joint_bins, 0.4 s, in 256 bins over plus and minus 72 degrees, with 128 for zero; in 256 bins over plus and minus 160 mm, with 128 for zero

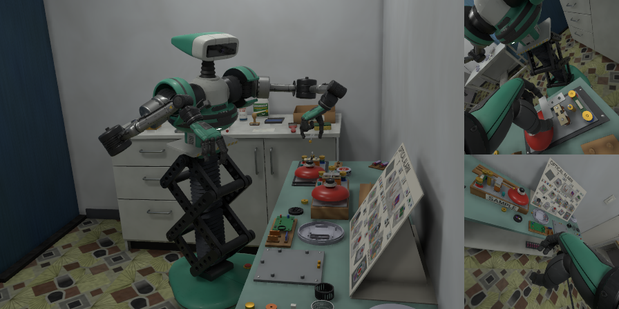R joints -5 69 32 128 70 -82 21, 429 -362 193, 0 0 -100, 100 9 0, 49, tips 15 14 124, 24 79 125, 6 79 125, -10 40 66, -21 39 60. L joints 88 45 -75 85 119 -110 -103, 444 191 153, -1 1 -100, 87 49 -1, 34, tips 15 -12 125, 15 -78 125, 6 -45 63, -10 -42 56, -22 -42 51. Torso joints 239. Base. Camera 1557 -1418 648, -67 68 -28, 72 69 -7

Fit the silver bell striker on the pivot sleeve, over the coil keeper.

128 128 128 128 128 128 128 132 128 128 128 128 128 128 128 128 128 128 128 128 128 128 128 120 128 126 128 122 134 123 51 128 128 128 128 128 128 128 128 128 128 128 128 128 128 128 128 128 128 128
